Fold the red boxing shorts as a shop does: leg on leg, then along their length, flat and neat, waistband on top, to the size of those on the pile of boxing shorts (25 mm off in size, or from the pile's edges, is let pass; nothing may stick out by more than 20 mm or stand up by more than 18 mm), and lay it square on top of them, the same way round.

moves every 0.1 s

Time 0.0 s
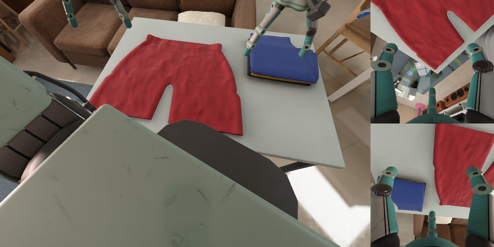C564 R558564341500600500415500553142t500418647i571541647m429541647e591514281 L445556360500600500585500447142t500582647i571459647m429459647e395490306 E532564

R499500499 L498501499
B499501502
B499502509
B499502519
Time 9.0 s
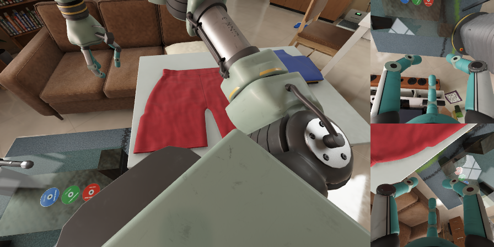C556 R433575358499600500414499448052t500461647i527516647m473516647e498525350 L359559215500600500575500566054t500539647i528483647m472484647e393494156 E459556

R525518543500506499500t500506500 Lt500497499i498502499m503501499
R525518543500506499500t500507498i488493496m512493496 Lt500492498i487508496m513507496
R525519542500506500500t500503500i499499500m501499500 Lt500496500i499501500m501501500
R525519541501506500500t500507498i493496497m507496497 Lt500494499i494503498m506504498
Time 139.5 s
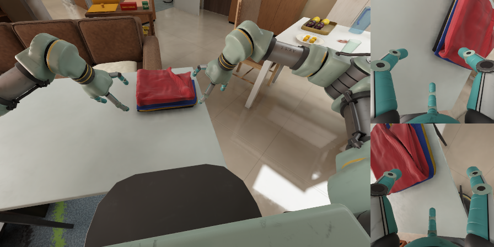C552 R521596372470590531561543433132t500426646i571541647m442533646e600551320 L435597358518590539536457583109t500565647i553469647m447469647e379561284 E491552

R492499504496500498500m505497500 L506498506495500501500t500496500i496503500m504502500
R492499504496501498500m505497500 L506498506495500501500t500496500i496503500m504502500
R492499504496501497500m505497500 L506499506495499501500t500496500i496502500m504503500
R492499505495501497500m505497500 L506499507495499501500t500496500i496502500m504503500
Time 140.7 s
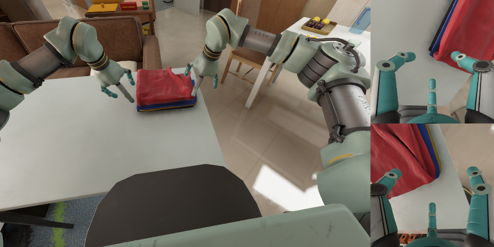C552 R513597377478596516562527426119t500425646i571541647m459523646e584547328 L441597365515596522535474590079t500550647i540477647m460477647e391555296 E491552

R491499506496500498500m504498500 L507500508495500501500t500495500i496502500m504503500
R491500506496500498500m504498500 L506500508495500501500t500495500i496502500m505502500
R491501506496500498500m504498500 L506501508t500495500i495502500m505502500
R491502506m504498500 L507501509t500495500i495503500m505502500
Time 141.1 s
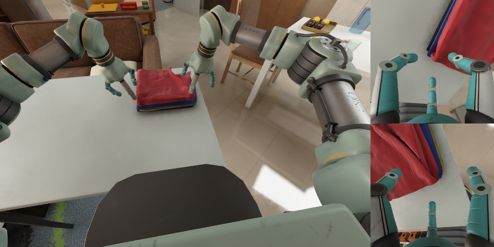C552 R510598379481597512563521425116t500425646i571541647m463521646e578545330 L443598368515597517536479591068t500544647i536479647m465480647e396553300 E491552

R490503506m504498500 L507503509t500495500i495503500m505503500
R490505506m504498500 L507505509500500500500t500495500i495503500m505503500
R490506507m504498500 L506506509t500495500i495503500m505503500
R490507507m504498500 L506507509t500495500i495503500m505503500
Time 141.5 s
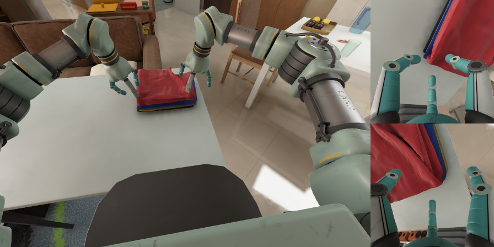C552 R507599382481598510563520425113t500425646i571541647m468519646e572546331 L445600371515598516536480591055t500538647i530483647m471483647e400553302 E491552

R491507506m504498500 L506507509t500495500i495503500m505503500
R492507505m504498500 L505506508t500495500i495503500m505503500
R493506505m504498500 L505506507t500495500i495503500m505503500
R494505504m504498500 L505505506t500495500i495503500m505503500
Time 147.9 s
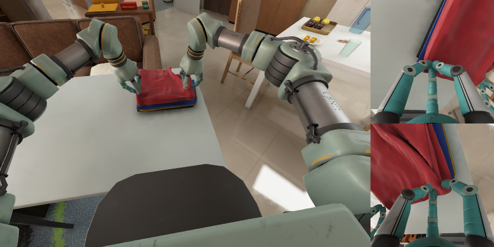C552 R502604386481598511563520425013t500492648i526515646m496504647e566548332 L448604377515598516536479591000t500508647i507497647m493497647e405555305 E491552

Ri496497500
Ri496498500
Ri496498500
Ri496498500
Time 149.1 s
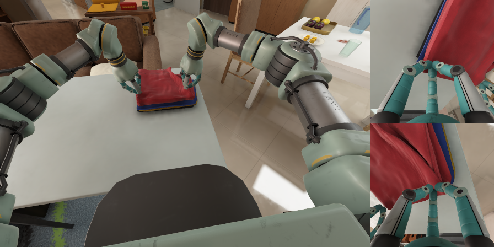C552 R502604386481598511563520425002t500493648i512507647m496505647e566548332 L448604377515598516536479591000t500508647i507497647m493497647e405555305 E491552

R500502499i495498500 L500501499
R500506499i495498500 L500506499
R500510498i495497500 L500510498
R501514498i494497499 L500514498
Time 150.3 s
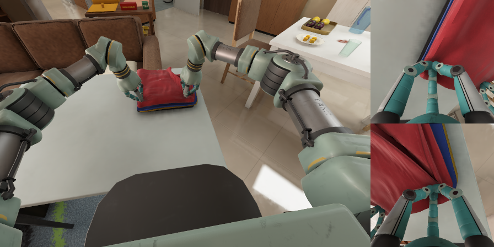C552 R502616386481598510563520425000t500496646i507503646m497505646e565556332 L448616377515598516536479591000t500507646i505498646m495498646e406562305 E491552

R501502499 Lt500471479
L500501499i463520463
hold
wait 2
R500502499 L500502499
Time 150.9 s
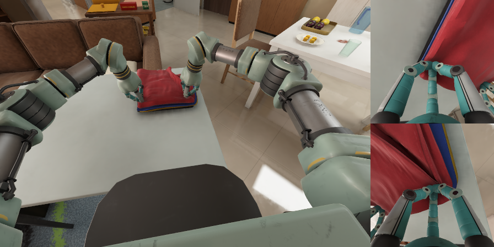C552 R502617386481598511563520425000t500496646i507503646m497505646e565556332 L448617377515598516536479591000t500507646i505498646m495498646e406563305 E491552

R500505499 L500505499
hold
hold
hold
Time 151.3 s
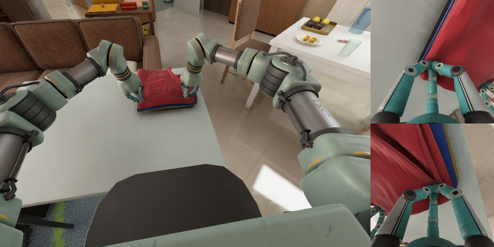C552 R502618386481598511563520425000t500496646i507503646m497505646e565557332 L448618377515598516536479591000t500507646i505498646m495498646e406564305 E491552

hold
R500498499 L500497499
R500494498 L500494499
R500487498 L500487499
R501482498 L500481498
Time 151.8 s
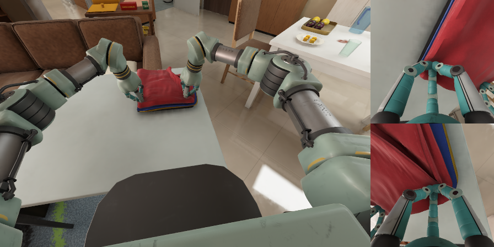C552 R502616385481598510563520425000t500496646i507503646m497505646e565556332 L448616377515598516536480591000t500506646i505498646m495498646e406563305 E491552

R501477499 L501477498
R501475499 L501475498
R500475498 L501475499
R500476498 L500475499
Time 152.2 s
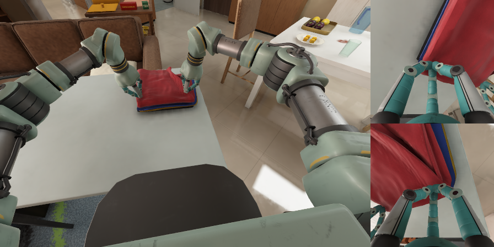C552 R502609386481598511563520425000t500496646i507503646m497505646e566551332 L448609376515598516536479591000t500506646i505498646m495498646e405558305 E491552

R500480498 L500479499
R500484499 L500485499
R500490499 L500491499
L500495499t500474481i466519467m534519467
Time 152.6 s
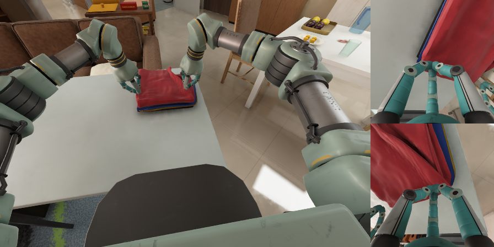C552 R502604386481598511563520425000t500496646i507503646m497505646e566548332 L448604377515598516536479591000t500506646i505498646m495498646e405555305 E491552

Rt500527479i468482469m532478467 Lt500479486i473516476m527516476
Rt500521485i474485478m526482476 Lt500485491i480512484m520512484
Rt500515489i481489485m519487484 Lt500492495i488508491m512508491
Rt500509494i489493492m512491491 Lt500499498i496503497m504503497
R500498500502499500500t500502498i498498498m503497498 L500499499501500501500t500499498i497502497m503502497
R499499501505498500500t500502498i498499498m502498498 L500499501503502502500
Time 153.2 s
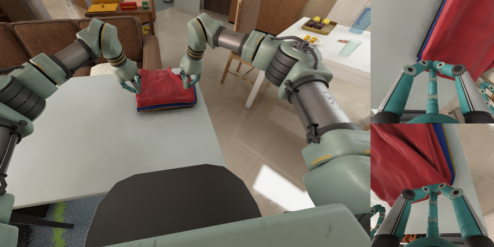C552 R502604386481598511563520425000t500494646i508503646m497505647e566548332 L448604377514598516536479591000t500510646i506498646m494498646e405555305 E491552

R498499503508496499500 L500499503506503504500
R498500504510494498500t500503498i497498498 L499499505508504506500t500497499
R497500505511492497500 L499500506510505507500t500502501i501500501m499500501
R497500506513491497500 L499500507511506508500t500500501
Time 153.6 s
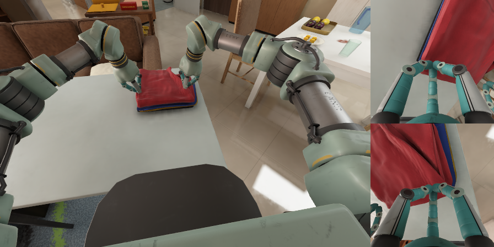C552 R501604387482596519568526431000t500493646i509503646m496505646e567548332 L448604379510597523541475588000t500510646i507498646m493498646e405555305 E491552

R496500506514490497500 L499500508512507508500t500499500
R496500507515490497500 L498500508513507509500t500497500i499500500m501500500
R496500508516490497500 L498500508513507510500t500497500i498500500m502500500
R496500508517489497500 L498500508514507510500t500497500e499510499
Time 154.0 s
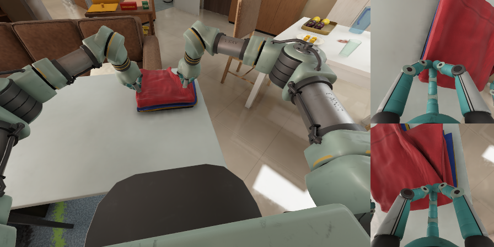C552 R500604391483593533576534444000t500493646i509503646m496505646e569549331 L447605382502593536550468580001t500509647i508497647m493497647e403556304 E491552

R496501508517489496500 L498500509514507510500t500499499i499501499m501501499e498509498
R496501508517488496500 L498501510514508510500t500497497i495503496m505504496e498508498
R496501509517488496500 L498500510514508510500i495504496e497502498
R496500509518488496500i496498498 L498501510514508511500t500496498e497499498
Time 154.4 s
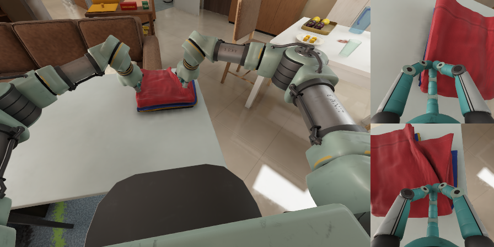C552 R498605394481586548584540462000t500493646i509503646m496505646e571551331 L446605386496586550561462570000t500509646i507498646m493498646e402558303 E491552

R496501509518489497500 L498500509515508510500e497498499
R496501508517489497500 L498500509514508510500e496497498
R496501508516489497500 L498500509514507509500e499499500
R496500507515490497500 L498501508513507509500e498500499
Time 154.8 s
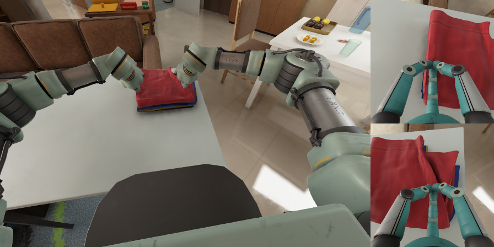C552 R497605398477576561589542481000t500493646i509503646m496505646e573553331 L445605390491576564571460558000t500509646i507498646m493498646e400556302 E491552

R497500507515491497500 L498501508512506509500e500498500
R498500507514491497500 L498501507511506508500e500498500
R498500506512492497500 L499500507510505507500e503495502
R498500506511493498500 L499500506509505506500e504490503
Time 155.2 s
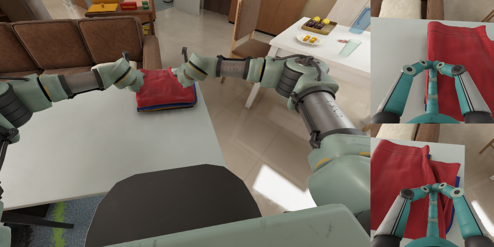C552 R496606401473566570591540497000t500493646i509503646m496505646e575556330 L444606393489566574578460548000t500509646i507498646m493498646e399555302 E491552

R498505504508495498500e500515498 L499505504507504505500e504487505
R499515501505497499500i495498498e499520498 L499514501e507489505
R500523500 L500522500e510491506
R500525500 L500525499e513492508
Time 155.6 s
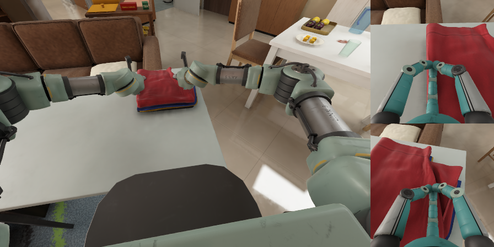C552 R495610402470562573592539504000t500493646i509503646m496505646e576561329 L444610394489561578582461542000t500509646i507498646m493498646e401551303 E491552

R500524499t500504498m504497498e495515499 L500524499t500486492i482510488m518510488e514494508
R500521498t500515492i482491489m517489488e495506500 L500521499t500475484i470517474m530517474e514495507
R500515498t500526483i470484475m529482473e495499501 L499516498t500470479i465520465m535519465e511497506
R500510499t500531477i464481466m534479464 Li465519465
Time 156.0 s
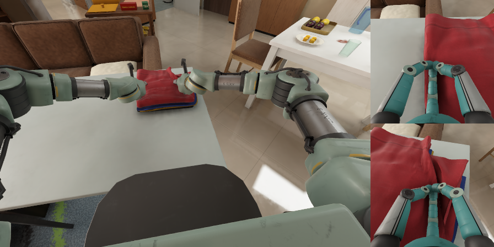C552 R495616402470561573592539505000t500494646i508502645m498504646e574564330 L444617395489561578582461542000t500508646i506499646m496499645e404548306 E491552

Rm533479465 Lt500471479
Rt500530478i464483467
Rm530477466 Li465518466m534519466
hold
Rt500530478
hold
R502499499 L500499499
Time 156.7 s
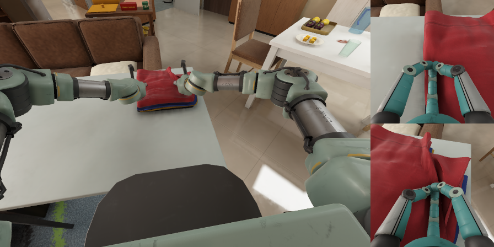C552 R495618402470562573592539505000t500496646i509500645m501506645e574563330 L444618395489561578582461542000t500507646i505499646m496498645e405547306 E491552

R502490499 L500490499
R501479500 L500479500
R498471504500498500500 L499470504
R493468509501496500500 L499468510
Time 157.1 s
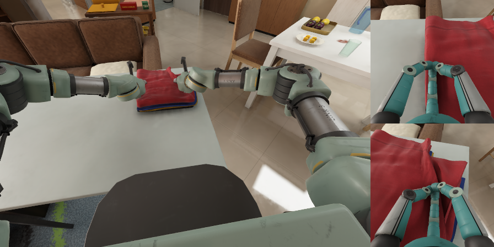C552 R495613403470562573592539505000t500496646i509500645m501507645e574560330 L444613395489562578582461543000t500507645i505498646m495498646e405544305 E491552

R487473517500492500500 L498473519
R481481524500490500500 L498481527
R481492527500489500500 L498492529
R483502524500490500500 L498503525
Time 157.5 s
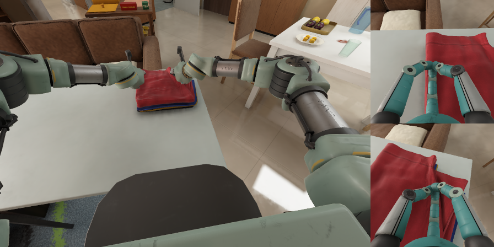C552 R489607410463562569591539514000t500496645i509500645m501507645e570557331 L443606403489562578582461543000t500507645i505498646m495498646e408542307 E491552

R490512515t500529478 L498513516t500474481i467518469m532518469
R496519506t500527480i466486470m527477470 L498519507t500480487i474515478m526514478
R501523501t500521486i472489479m521480479 L498523501t500486491i481511485m519510485
R503523499t500515490i479493486m514484486 L498522499t500492495i488507492m512506492
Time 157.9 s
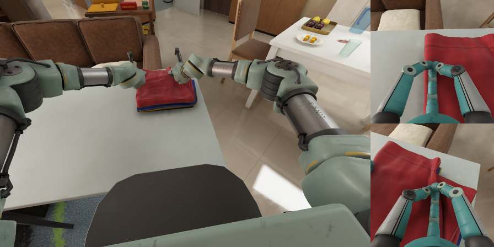C552 R487612413460562567590539519000t500496646i509500645m501507645e566560331 L442612407489562578582461543000t500507646i506498646m495498646e410547308 E491552

R503519499t500524483i469487475m524478474 L499519498t500482488i476513481m524512481e506516503
R502515498t500529478i464484467m529476466 L499514498t500472479i466519466m534518466e506512503
R503510499 L499510498t500471479i465519465m535518465e505508502
R502504499500500500500 L499503499m534518466
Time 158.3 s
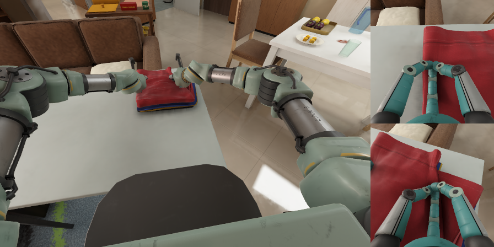C552 R487617414459562567590539519000t500496646i509499645m502506644e565564331 L442617407489561578582461542000t500507645i506499645m496499645e411551309 E491552

R502492499m528476467 L499492499m534518466
R501481499t500530478i463485467 L499480500t500471479i464518466m534519466
R498471503500501500500t500527479m522477472 L499471503
R493468508501502500500t500517486i472500480m511478482 L499468509m534519466
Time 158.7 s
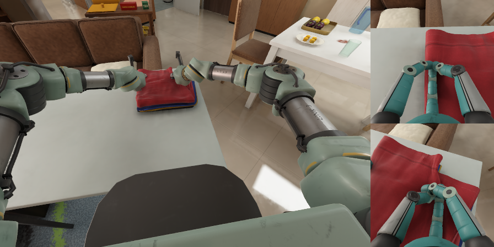C552 R488613414460562567590539519016t500510638i499484635m521506633e566561331 L442613407489562578582461543000t500507645i505499646m496498645e411548308 E491552

R485472516501503500500t500513489i476502483m507478485 L498472518i465519465
R480481523500504500500t500512490i474501482m507477485 L498481527
R478493525500505500500t500511491i471500478m508476485 L498492529
R481503523500504500500t500511491i470500477 L497502525
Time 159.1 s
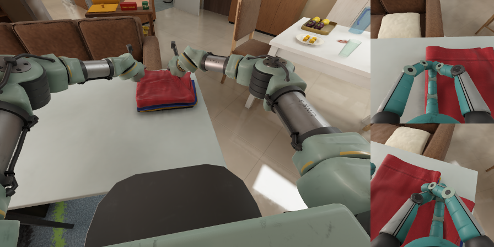C552 R482607421462562569591539515021t500515637i501483638m523507632e555558332 L441607415489562578582461543000t500507645i505499646m496498646e416546310 E491552

R490513514t500481510i503519508m473495514 L498513515t500474482i467518469m532518469
R499519506t500481510i503519508 L498519507t500480486i474514477m526515477
R506523501501501500500 L498523501t500486491i481511485m518511485
R508522499 L499523498t500492495i488506492m512507492
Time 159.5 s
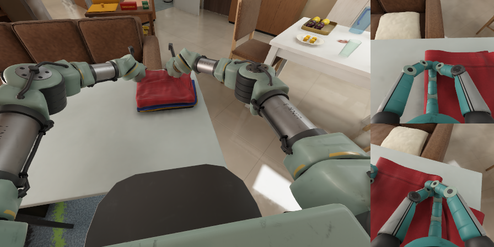C552 R480612425464562570591539513006t500503644i509488645m514505639e548562331 L440612419489562578582461543000t500508645i506499646m495498646e420552312 E491552

R506519498t500517490i469500481m509481488 L499519497t500482489i476513481m523513481
R504514498t500527480i458493465m520476474 L499514497t500472479i466518466m534519466
L499508498t500471479i465519465
R502504498i463495468 Lt500471479
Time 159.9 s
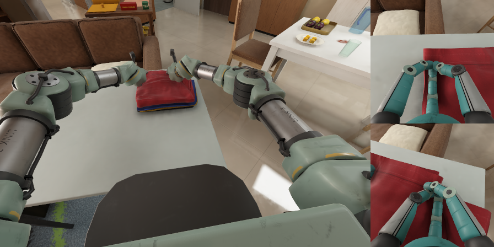C552 R481618426464561570591539513013t500509642i504486642m519506637e547566331 L440617419489561578582461542000t500508645i506499645m496499645e421556312 E491552

Rt500519484i465497471
Rt500515487i468499473m510476479 Lt500471479i464518465m534518466
Ri471502478m506478484
hold
Rt500512488 Lm534519466
hold
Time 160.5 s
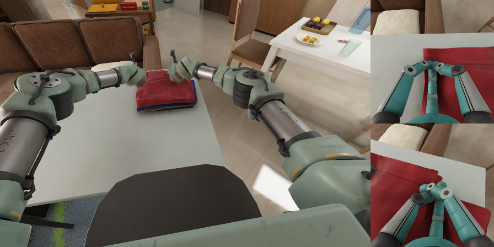C552 R482618426464562570591539513024t500515637i499481637m526504632e547566331 L440618419489561578582461542000t500507645i506499646m496498645e421556312 E491552

R501493497 L499494498
R501482497t500511490 L499483497
R501475498t500508493i475500481m505482487 L499477498t500474482i467517470m531517470
R500477498501501501500t500494502i487506494m493490500 L500478498501500500500t500486492i481509486m518509486
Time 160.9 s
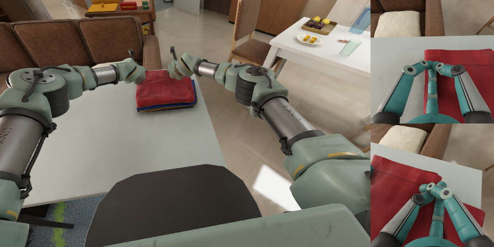C552 R482614426464561570591539513025t500516637i499481637m526504631e548564331 L440614419489561578582461543000t500507645i506499646m496498645e420554311 E491552

R500482497502502501500t500477508i506516506m474501511 L501482498502500500500t500502499i500498498m499499498
R499484498503503502500t500472509i515522509m466507514 L501483499504501501500t500507501i507494501m492495501
R499483499504504502500t500478509 L501483500505501501500
R498484500505504502500t500481507m474506512 L500484501505501501500
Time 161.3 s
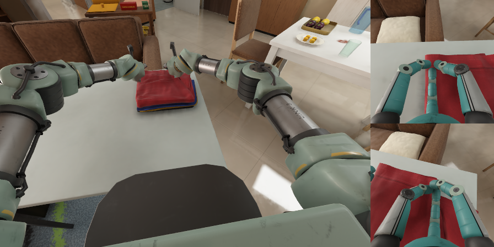C552 R481609426465559573591540511004t500492645i514498645m499509643e550561332 L440609420489558581582460540010t500513646i511494646m489494646e418551311 E491552

R497485502505504502500t500492502 L500485504505501500500
R495487504504503502500t500496500i498507501m492498502 L499487507504501500500
R494489507 L500489510503501500500
R494492508t500499500m497497500 L500492510
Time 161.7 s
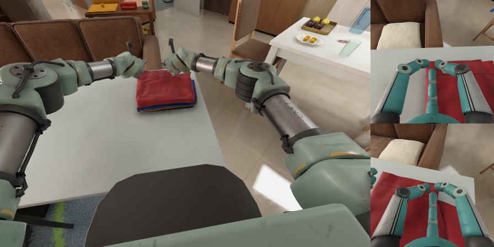C552 R480605428467555577591541510011t500487646i513506646m488508646e548560332 L440605423490555583583458538013t500514646i513493647m488493646e419551311 E491552

R496494507 L500495508
hold
hold
L500498498
hold
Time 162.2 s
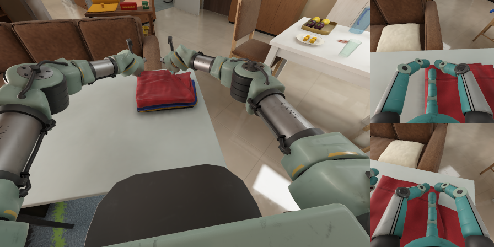C552 R479604430467555577591541510012t500486646i512507647m488507646e544560331 L440604425490555583583458537013t500514646i513493647m488493646e421551312 E491552

hold
hold
hold
R501499496 L500499497
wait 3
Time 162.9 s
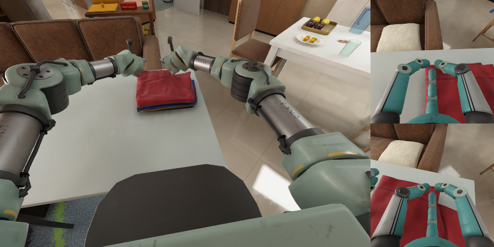C552 R479604430467555577591541510012t500486646i512507647m488507646e545560331 L439604425490555583583458537013t500514646i513493647m488493646e421551312 E491552

R500501507500502500500 L498502506
R499505516500503500500 L496505514500501500500
R499512516500504500500 L496512515500502500500
R501520509 L497518509
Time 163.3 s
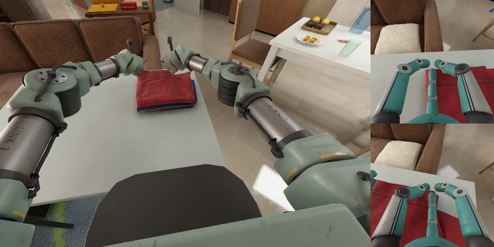C552 R478607435469555577591541507012t500486646i512507647m488507646e535562330 L438607429491555583583458537013t500514646i513493647m488493646e426555313 E491552

R504523502 L498523501
R505523498 L499523497
R505519495501500500500e470514487 L499521496e516520500
R505513494e477510490 L499518496
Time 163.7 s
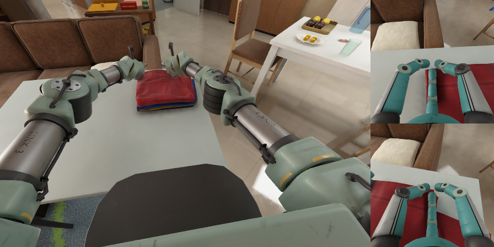C552 R479613436469555578591542507011t500486646i512507647m489506646e525567326 L438614430491555583583458536012t500514646i513493647m489494646e430561313 E491552

R504506494 L499511496
Lm498498501
Lm497497501
Rm497504502 Lm497495502
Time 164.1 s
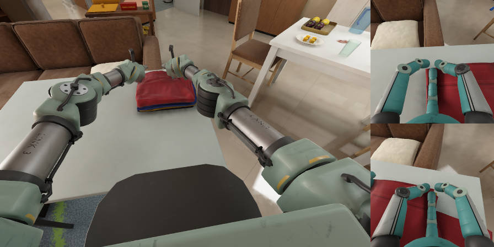C552 R479615436469555578591541506010t500486646i512507647m490505646e521568325 L438617430491555583583458536011t500514646i513493647m490496645e432564314 E491552

Rm496505502 Lm496495502
Lm495494503
R503497496m496505502e507501502 L500499496m495494503
R502489496m496506502e527496510 L500493496m495493503
R503484494 L500485495m495493502
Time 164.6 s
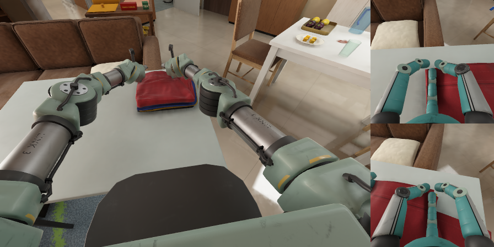C552 R479614436470555578591541506012t500486646i512507647m487508647e523568325 L438616430491555583583458536012t500514646i513493647m488493647e432563314 E491552

R504481492m496505501 L500480494m495494502
R505483491 L501477491500501501500
R504484491500501501500m499500500 L501477488500503500500m497498501
R504486491m502497499 L500477486500504500500m500502500
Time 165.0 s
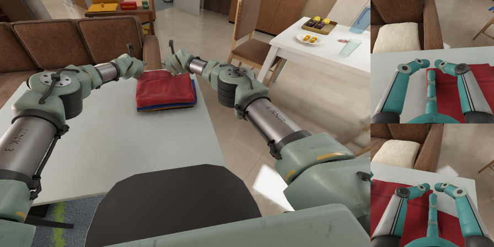C552 R480609435470555578591542506015t500486646i512507647m485511648e535563329 L438609428492555583584458535016t500514646i513493647m484489648e426557313 E491552

R504487492 L500478484500505500500m502504499
R504488492500501500500 L502479484500506500500m503504499
R505489493 L503482482500506500500
R505488493500502500500m501499500e506491502 L504486481500509500500m502501499
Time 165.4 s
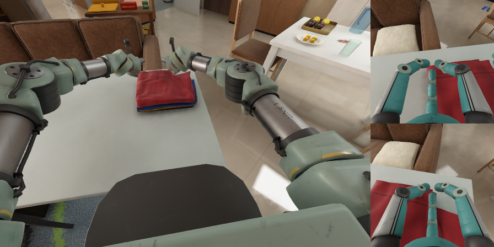C552 R481606433471555579591542505013t500486647i512507647m487508647e540560331 L438603423498555584586458529014t500514646i513493647m487492647e417550311 E491552

R506488493e507490502 L503490480500511500500
R506490493500502500500 L504493479500513500500
R506492493500502500500 L505494478500514500500
R508494493500503500500 L506494477500515500500
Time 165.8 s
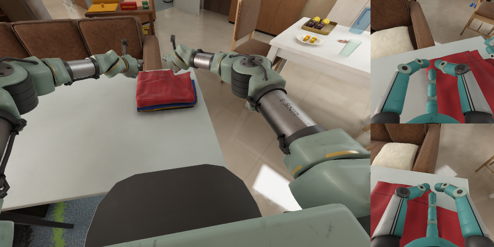C552 R483603432473554579591542503012t500486647i512507647m487508647e544556332 L440601417510555583589459517013t500514646i513493647m488493647e408547307 E491552

R509495493500504500500 L507494476500516500500
R509496493500504500500 L509495474500517500500
R510496494500505500500 L510495474500517500500
R511496494500505500500 L511496473500517500500
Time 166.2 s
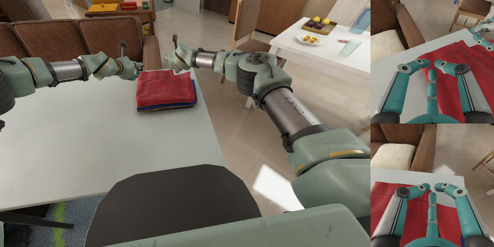C552 R486602431477555580591542498012t500486647i512507647m487508647e547555332 L443600410525555580591459500013t500514646i513493647m488493647e400544303 E491552

R512496494501505500500 L512497473500517499500
R511497494500504500500 L512497475499516500500e501475498
R511498495500504500500 L511498478500513500500e500483498
R510498495500503500500 L510497481500512500500e492500494
